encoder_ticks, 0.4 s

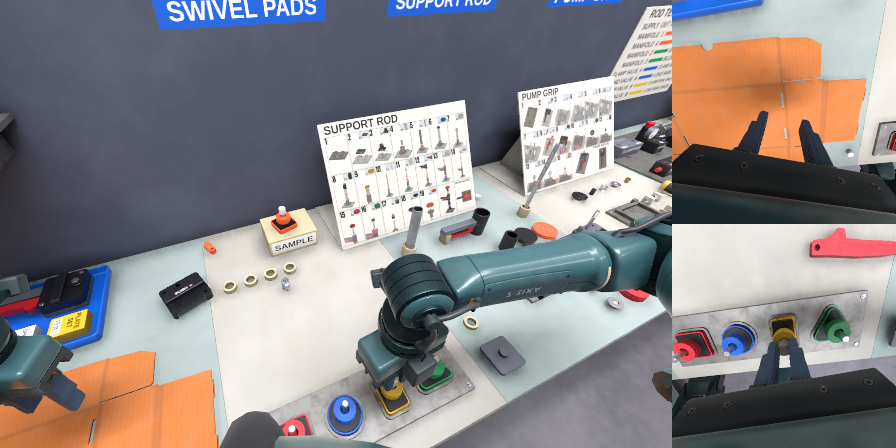R joints 67 48 -90 136 -113 90 -108, 285 -149 70, 0 -1 -100, 27 -96 1, 15. L joints 69 76 -79 128 -100 86 -138, 343 300 114, 2 0 -100, -18 -98 -1, 44. Torso joints 382. Base. Camera 112 -20 539, 74 -18 -65, -23 -97 0
2806,2596,1030,3590,765,3068,818,15,2836,2909,1149,3505,905,3021,478,44,382,0,0,2048

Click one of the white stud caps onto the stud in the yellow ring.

2799,2596,1025,3587,754,3064,817,7,2826,2943,1149,3500,904,3006,469,36,383,0,0,2048
